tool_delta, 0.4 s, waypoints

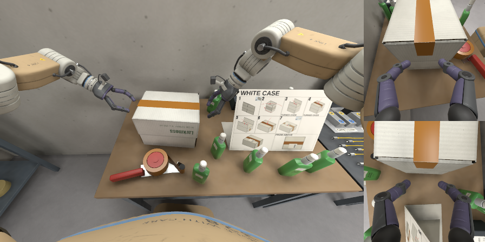R 125 371 402, -44 90 4, 9 0 100, 60, tips 0 -38 146, 0 38 147. L -245 373 436, 79 61 -7, -9 -1 -100, 60, tips 0 39 146, 0 -38 146. Base. Head 4 48. Camera 563, 0 75 66, 100 0 0

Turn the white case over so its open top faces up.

R495502556501500499501t500500500i500500500 L471501550501500500501t500501500i500500500 B500500500
